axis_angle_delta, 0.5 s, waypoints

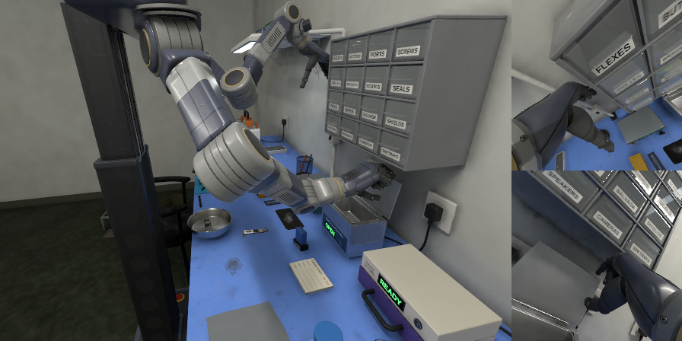R 582 -253 958, 86 1 -50, 50 0 86, 35, tips 15 13 124, 15 81 125, 6 43 74, -10 40 66, -22 40 59. L 533 83 1205, 0 0 -100, -100 0 0, 96, tips 15 12 123, 21 -106 124, 4 -106 125, -13 -107 122, -28 -104 102. Camera 133 -798 1259, 17 91 -37, 98 -20 -3

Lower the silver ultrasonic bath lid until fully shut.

right position: 1.9 0.0 -1.3; rotation: -0.17 0.48 -0.86 0.1; gripper: 2.6; thumb: 0.0 0.7 0.0; index: 0.0 -0.7 0.0; middle: 0.0 0.0 -0.2; ring: 0.0 0.0 0.0; little: 0.0 0.0 0.0
left position: 0.0 -0.1 0.0
